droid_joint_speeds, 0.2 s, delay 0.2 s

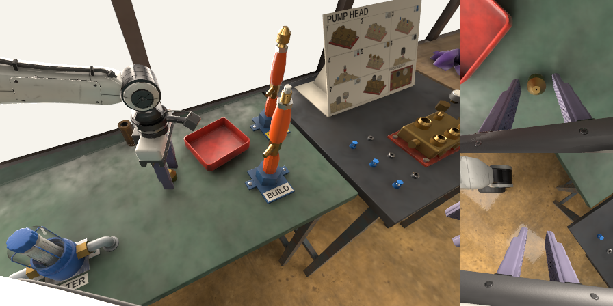R joints 146 61 -127 130 -63 86 157, 320 -257 219, 0 0 -100, 99 -14 0, 30. L joints 93 49 -110 106 87 -73 -21, 439 235 19, 0 0 -100, -98 -20 0, 54. Torso joints 298. Base. Head 12 50. Camera 145 16 503, 63 13 -77, 21 -98 0

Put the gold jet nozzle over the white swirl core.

[0.00, 0.00, 0.00, 0.00, 0.00, 0.00, 0.00, 0.76, 0.00, 0.00, 0.00, 0.00, 0.00, 0.00, 0.00, 0.89, 0.000, 0.000, 0.000, 0.00, 0.00, 0.00]
